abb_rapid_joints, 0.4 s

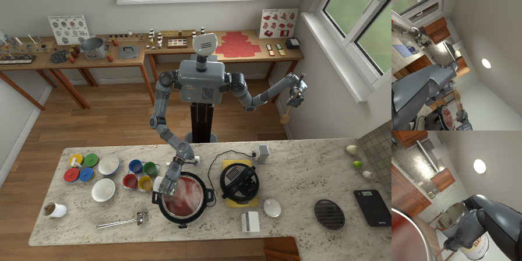R joints 43 19 -40 86 -35 -72 60, 732 -107 338, 65 -37 -67, 70 -5 71, 62, tips 17 3 124, 27 80 125, 6 83 125, -16 84 121. L joints -8 25 91 129 127 -87 67, 253 467 543, 39 -90 20, -91 -41 -9, 0, tips 57 -99 77, 25 -46 57, 6 -44 53, -14 -42 47. Torso joints 840. Base. Camera 922 70 1272, -51 -7 -86, -11 99 -1
T_ROB_R: MoveAbsJ [42.7,19.4,-40.1,86.3,-35.4,-71.5,59.8], vmax, fine, tool0;
T_ROB_R: g_MoveTo 62.2;
T_ROB_R: Set_thumb [17.3,2.7,124.3];
T_ROB_R: Set_index [26.6,79.8,124.6];
T_ROB_R: Set_middle [5.6,83.0,124.6];
T_ROB_R: Set_ring [-15.9,84.4,120.7];
T_ROB_L: MoveAbsJ [-8.0,24.6,91.1,129.1,127.1,-87.0,67.3], vmax, fine, tool0;
T_ROB_L: g_MoveTo 0.0;
T_ROB_L: Set_thumb [57.0,-98.9,77.1];
T_ROB_L: Set_index [25.3,-46.0,57.0];
T_ROB_L: Set_middle [5.6,-43.9,53.0];
T_ROB_L: Set_ring [-13.7,-41.8,47.2];
Set_torso [840.3];
Set_base [0.0,0.0,0.0];

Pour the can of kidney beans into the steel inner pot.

T_ROB_R: MoveAbsJ [35.7,19.5,-33.4,92.9,-33.1,-67.7,69.1], vmax, fine, tool0;
T_ROB_R: g_MoveTo 47.5;
T_ROB_R: Set_thumb [17.7,27.0,124.2];
T_ROB_R: Set_index [25.5,63.3,122.5];
T_ROB_R: Set_middle [5.6,73.6,123.3];
T_ROB_R: Set_ring [-15.9,79.9,120.3];
T_ROB_L: MoveAbsJ [-3.0,28.5,73.0,128.9,120.6,-82.3,66.5], vmax, fine, tool0;
T_ROB_L: Set_index [25.3,-47.7,56.0];
T_ROB_L: Set_middle [5.6,-46.6,52.3];
T_ROB_L: Set_ring [-13.6,-43.8,46.1];
